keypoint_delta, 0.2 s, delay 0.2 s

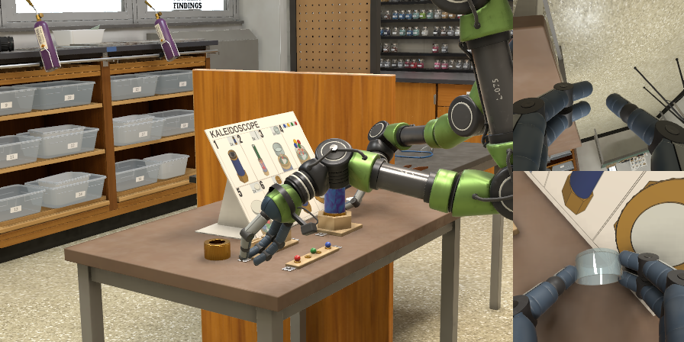R 205 514 2179, -75 66 -4, -30 -28 91, 39, tips 0 -29 145, 12 28 147, -12 27 147. L -20 448 1502, -54 84 9, -60 -31 -74, 14, tips 0 17 145, 12 -14 147, -12 -15 147. Base. Camera 540, 0 19 98, 100 2 0

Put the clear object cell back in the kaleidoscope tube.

R508474502496496514505504486t500513496i500489497m500489497 L500500500503501503497498497t500499499i500500500m500500500 B500500500
